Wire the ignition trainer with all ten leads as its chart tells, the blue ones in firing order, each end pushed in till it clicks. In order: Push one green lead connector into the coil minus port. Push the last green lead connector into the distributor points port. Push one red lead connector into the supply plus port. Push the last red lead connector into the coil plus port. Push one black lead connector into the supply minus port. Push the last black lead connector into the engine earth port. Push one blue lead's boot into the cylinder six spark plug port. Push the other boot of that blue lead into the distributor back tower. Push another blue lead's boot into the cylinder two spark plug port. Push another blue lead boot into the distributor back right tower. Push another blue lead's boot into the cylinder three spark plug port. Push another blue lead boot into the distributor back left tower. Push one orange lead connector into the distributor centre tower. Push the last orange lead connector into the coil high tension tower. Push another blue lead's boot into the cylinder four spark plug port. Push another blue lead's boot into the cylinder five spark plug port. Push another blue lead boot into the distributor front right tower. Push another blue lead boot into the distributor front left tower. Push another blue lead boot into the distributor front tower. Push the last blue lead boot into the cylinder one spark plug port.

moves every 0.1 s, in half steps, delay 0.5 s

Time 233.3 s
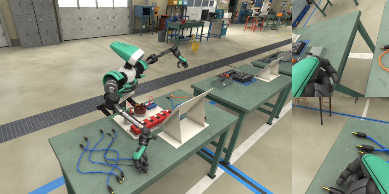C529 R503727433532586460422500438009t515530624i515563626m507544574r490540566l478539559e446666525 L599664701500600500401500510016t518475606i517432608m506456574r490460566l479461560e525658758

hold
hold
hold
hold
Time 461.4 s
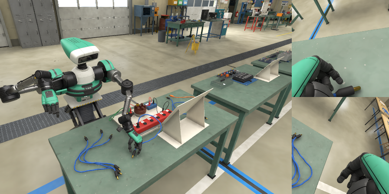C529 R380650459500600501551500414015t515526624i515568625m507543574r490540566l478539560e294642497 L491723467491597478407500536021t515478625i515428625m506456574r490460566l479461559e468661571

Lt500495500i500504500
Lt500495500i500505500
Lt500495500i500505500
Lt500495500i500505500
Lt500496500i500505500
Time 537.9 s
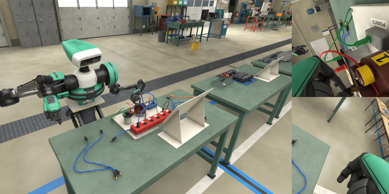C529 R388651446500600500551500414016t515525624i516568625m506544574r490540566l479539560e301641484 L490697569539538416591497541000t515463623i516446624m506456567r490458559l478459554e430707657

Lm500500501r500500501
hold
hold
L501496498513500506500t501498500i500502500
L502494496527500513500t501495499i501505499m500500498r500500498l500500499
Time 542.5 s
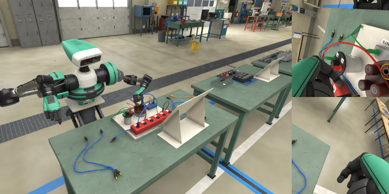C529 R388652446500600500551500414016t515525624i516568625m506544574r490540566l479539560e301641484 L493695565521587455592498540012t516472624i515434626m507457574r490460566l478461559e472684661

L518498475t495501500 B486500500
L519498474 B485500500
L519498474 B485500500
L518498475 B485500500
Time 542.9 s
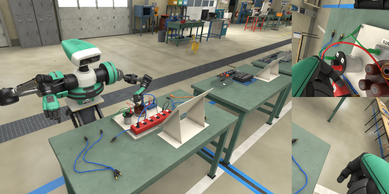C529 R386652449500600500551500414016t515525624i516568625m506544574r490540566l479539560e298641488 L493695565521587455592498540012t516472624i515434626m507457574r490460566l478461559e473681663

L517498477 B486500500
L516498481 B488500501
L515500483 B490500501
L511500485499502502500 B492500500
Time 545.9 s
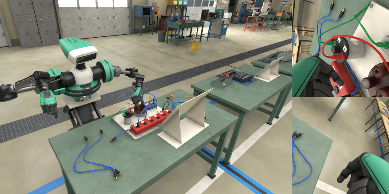C529 R378651459500600500551500414016t515525624i516568625m506544574r490540566l479539560e290641498 L494694563550582472569482570017t515476624i515432626m507457574r490460566l478461559e474667671

hold
L500500500
hold
hold
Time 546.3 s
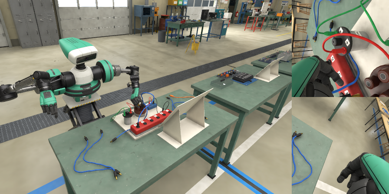C529 R378651460500600500551500414016t515525624i516568625m506544574r490540566l479539560e290641498 L495694562563576485550474583016t514476624i515432626m507457574r490460566l478461559e478659669

L503496499505498509500
L504494497512496517500
L506492496515496520500
L509492495515494520500
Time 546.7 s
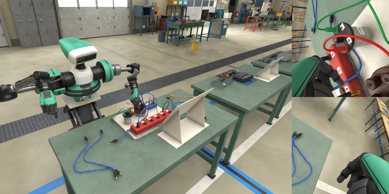C529 R378652460500600500551500414016t515525624i516568625m506544574r490540566l479539560e290641498 L495694561565575489546473585015t515475624i515432626m507457574r490460566l478461559e478657669

L508494497515494520500
L508492497515496520500
L508492497514496522500
L509494495513496519500
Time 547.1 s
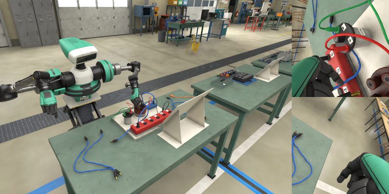C529 R378651460500600500551500414016t515525624i516568625m506544574r490540566l479539560e290641498 L496693561560580495546471584015t515475624i515432626m507457574r490460566l478461559e481643665

L506498496508498511500
L505500498t498500500
L505502498
L505504498
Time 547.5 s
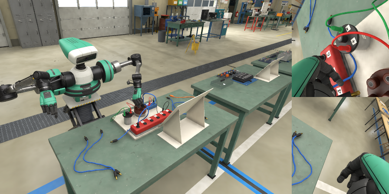C529 R378652459500600500551500414016t515525624i516568625m506544574r490540566l479539560e290641498 L497692561547588506547469583015t516474624i515432626m507457574r490460566l478461559e482628658

L505504498
L507504499t498500500
hold
hold
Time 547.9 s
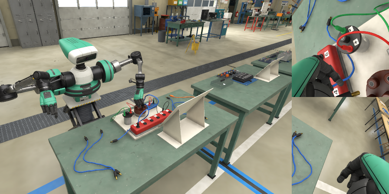C529 R378652459500600500551500414016t515525624i516568625m506544574r490540566l479539560e290641498 L498692561541591512548468582015t516474625i515432626m507457574r490460566l478461559e483625655

L500500500499500502500t498499499
hold
hold
hold
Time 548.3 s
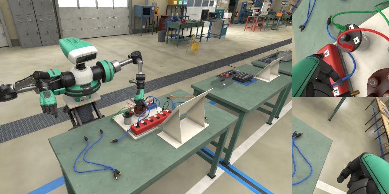C529 R378651459500600500551500414016t515525624i516568625m506544574r490540566l479539560e290641498 L499693561541591511548468582015t515475625i515432626m507457574r490460566l478461559e483625654

hold
hold
Lt499499500
L503502499503498499500t500498501i500501500
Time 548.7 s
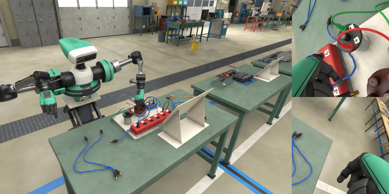C529 R378651460500600500551500414016t515525624i516568625m506544574r490540566l479539560e290641498 L499693561540591511548469582015t515474624i515432626m507457574r490460566l478461559e483625655

L500504496511488496500t500496500i500506499e501474474
L500504491519480493500t501489497i501513496m500500497r500500497l501499498
L501506489521476492500t500499500i499500500m499500500r500500501l501500500
L501506489521476492500m500500501r500500501
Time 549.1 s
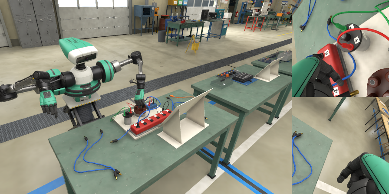C529 R378651460500600500551500414016t515525624i516568625m506544574r490540566l479539560e290641498 L499693561540591511548469582015t515474624i515432626m507457574r490460566l478461559e483625655

L500506491521476492500t499506502i499492502
L499506493522476491500i500497501l500500501
L499506493520476490500t500502500i500499500
L499506493519478491500
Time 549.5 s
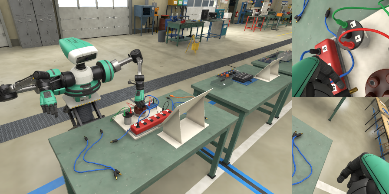C529 R378651460500600500551500414016t515525624i516568625m506544574r490540566l479539560e290641498 L500693560542587527535457583004t515468623i516441623m506457572r490460565l479461558e483617645

L501504494511486494500t501499500
L501500498t500498500
hold
hold
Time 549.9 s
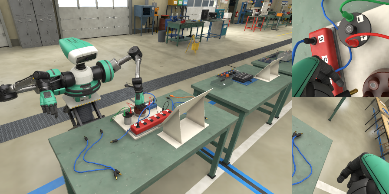C529 R378651460500600500551500414016t515525624i516568625m506544574r490540566l479539560e290641498 L500694559541578548516442580014t515474625i515434626m507457574r490460566l479461560e480608631

hold
hold
L499498502t500501499i500498500
L502496505
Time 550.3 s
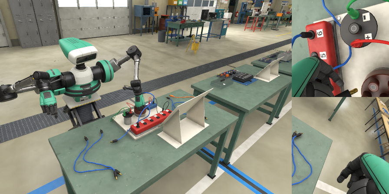C529 R378652459500600500551500414016t515525624i516568625m506544574r490540566l479539560e290641497 L500694559539574554510438578014t515474625i515434625m507457574r490460566l479461560e479607625

L505494504e505506509
L508496502
L511498501
L510498498
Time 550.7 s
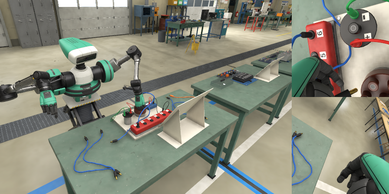C529 R378652459500600500551500414016t515525624i516568625m506544574r490540566l479539560e290641498 L500694559540574554510438578013t515473625i515434625m507457574r490460566l479461560e479607626

L508498497
L505498498
hold
hold
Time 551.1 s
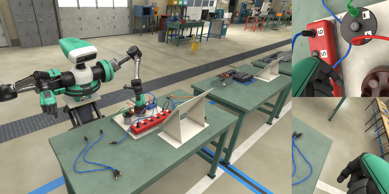C529 R378651460500600500551500414016t515525624i516568625m506544574r490540566l479539560e290641498 L502694559540574554510438578015t515474624i515432625m507457574r490460566l479461560e480608627

hold
hold
L495490497
L486480496500502500500
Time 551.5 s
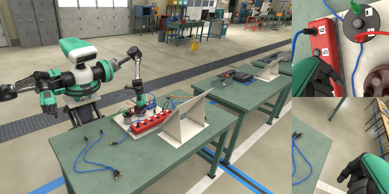C529 R378652459500600500551500414016t515525624i516568625m506544574r490540566l479539560e290641498 L503693559540574554510438578015t515474624i515432625m507457574r490460566l479461560e480608627

L481476493500504500500
L480476495500504500500
L478468496500506500500
L475460497500510500500
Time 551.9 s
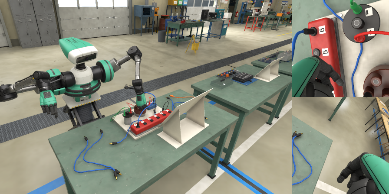C529 R378652459500600500551500414016t515525624i516568625m506544574r490540566l479539560e290641498 L503693559540574554510438578015t515474624i515432625m507457574r490460566l479461560e480607627

L472458498500514500500
L470454499500514500500
L462440502500522500500
L454424509502528501500
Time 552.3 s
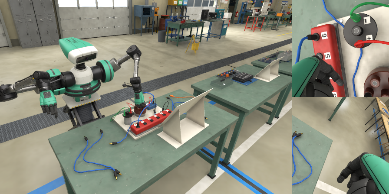C529 R378652459500600500551500414016t515525624i516568625m506544574r490540566l479539560e290641498 L498687557542574552513438578015t515474624i515432625m507457574r490460566l479461560e478605628

L452416517500532500500e488494545
L452416526500534500500e490500550
L453420535502532501500e489502552
L454422542502530501500e489504552
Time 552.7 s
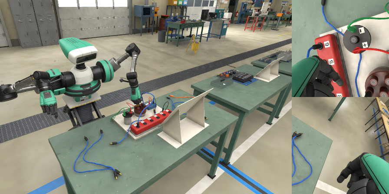C529 R378652459500600500551500414016t515525624i516568625m506544574r490540566l479539560e290641498 L492677557548574547522438576015t515474624i515432625m507457574r490460566l479461560e476602631

L457434544500524500500e490510549
L464448543500518500500
L474466536502510501500
L484478525
